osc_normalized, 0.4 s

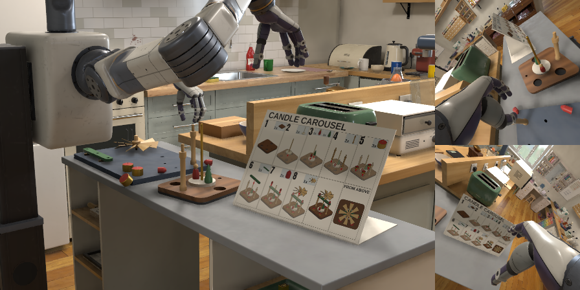R 409 -395 436, 0 0 -100, 100 0 0, 96, tips 15 -12 123, 21 106 124, 4 106 125, -13 107 122, -28 104 102. L 579 214 194, 0 0 -100, -34 94 0, 38, tips 15 -21 125, 24 -73 126, 6 -73 125, -10 -40 66, -21 -40 59. Base. Camera -543 -1424 563, 59 78 -23, 80 -60 0

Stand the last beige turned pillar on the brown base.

[0.000, 0.000, 0.000, 0.000, 0.000, 0.000, -1.00, 0.000, 0.000, 0.000, 0.000, 0.000, 0.000, 0.000, 0.000, 0.000, 0.000, 0.000, 0.000, 0.000, 0.000, 0.000, 0.145, 0.123, -0.109, 0.000, 0.000, 0.000, 0.21, 0.000, 0.000, 0.000, 0.000, 0.000, 0.000, 0.000, 0.000, 0.000, 0.000, 0.000, 0.000, 0.000, 0.000, 0.000, 0.000, 0.000, 0.000]
